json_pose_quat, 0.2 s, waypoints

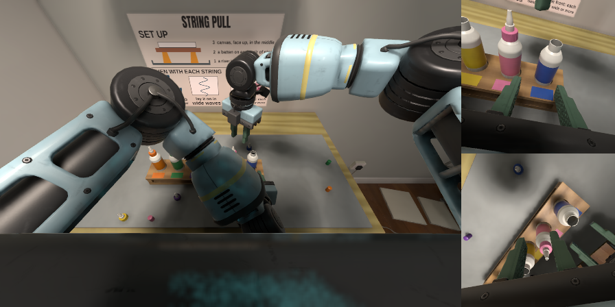R 501 -30 1047, -1 1 -100, -64 -76 0, 35. L 399 -65 968, 89 1 -46, 0 -100 -1, 51. Base. Head 0 50. Camera 125 -1 1409, 64 0 -77, 0 -100 0
{"right": {"position": [0.501, -0.030, 1.047], "rotation": [0.003, -0.939, 0.343, 0.009], "gripper": 0.035}, "left": {"position": [0.399, -0.065, 0.968], "rotation": [0.007, -0.854, 0.002, -0.520], "gripper": 0.051}, "base": [0.000, 0.000, 0.000], "head": [0.001, 0.879]}

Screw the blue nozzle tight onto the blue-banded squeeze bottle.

{"right": {"position": [0.521, -0.041, 1.026], "rotation": [0.002, -0.989, 0.149, 0.005]}, "left": {"position": [0.400, -0.078, 0.969], "rotation": [0.006, -0.853, 0.003, -0.521]}}
